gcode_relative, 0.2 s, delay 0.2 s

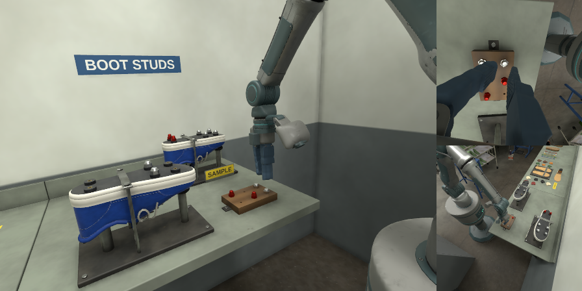R 484 -102 85, -8 5 -100, -90 43 9, 23. Camera 88 420 353, 74 -63 -25, -66 -75 -7

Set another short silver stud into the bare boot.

G91 G1 X-0.4 Y0.3 Z-0.1
